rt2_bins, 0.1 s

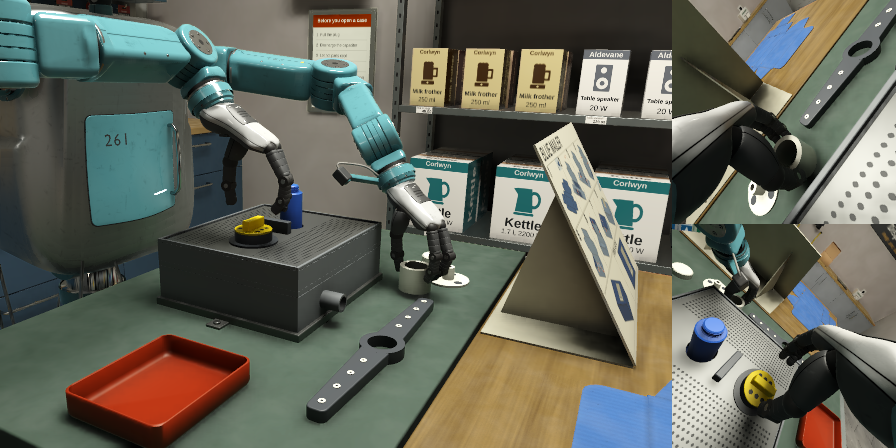R 459 -76 164, 1 0 -100, 100 1 1, 68, tips 15 6 124, 24 88 126, 6 89 125. L 648 100 43, 0 0 -100, -97 25 0, 45, tips 16 -16 124, 24 -76 125, 7 -76 125. Base. Camera 932 -725 348, -45 85 -26, 88 47 3

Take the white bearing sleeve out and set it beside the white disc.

0 127 128 120 128 128 128 75 128 128 128 128 128 128 128 128 128 128 128 126 128 128 128 175 128 128 128 128 128 128 128 128 128 128 128 128
